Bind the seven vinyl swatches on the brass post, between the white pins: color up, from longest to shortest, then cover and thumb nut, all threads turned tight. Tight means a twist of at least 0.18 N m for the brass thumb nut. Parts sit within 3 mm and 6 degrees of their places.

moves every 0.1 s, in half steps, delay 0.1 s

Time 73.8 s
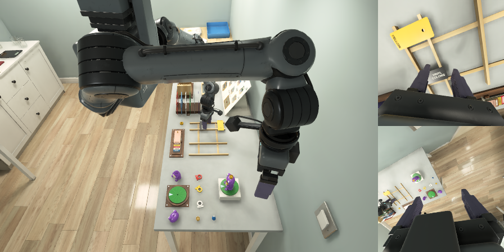C545 R536612320500600500472500404094e462543332 L518761507500600500437500422050e499643564

L587512522500606500500
L580522521500598500500
L560522514500574500500
L537518510500548500500
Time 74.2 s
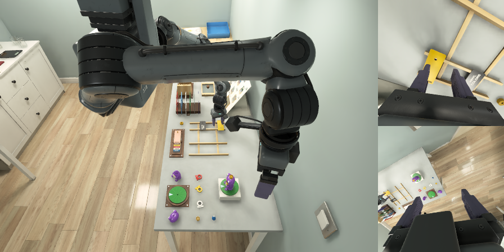C545 R536611320500600500472500404094e462543332 L537764511500600500401500487050e507641558

L515512505500524500500
hold
L498500499
hold
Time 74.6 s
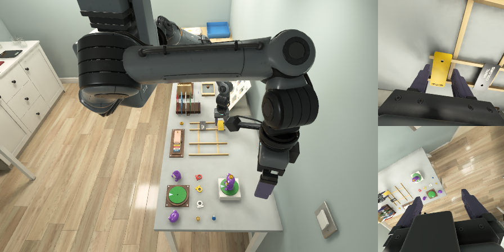C545 R536612320500600500472500404094e462543332 L540766512500600500400500503050e510642555

L500502500
L500514500
L501524498
L501522498
L500512500500500500488
